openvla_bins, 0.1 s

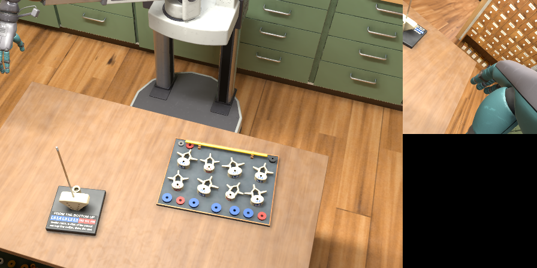R -648 -259 1795, -3 60 80, -29 76 -58, 93, tips 15 -10 122, 21 103 119, 4 105 123, -13 105 119, -28 101 98. Base. Camera 1615, 3 -60 -80

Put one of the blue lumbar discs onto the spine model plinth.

128 129 128 128 128 128 255 128 128 128 128 128 128 128 128 128 128 128 128 128 128 128 147 125 128
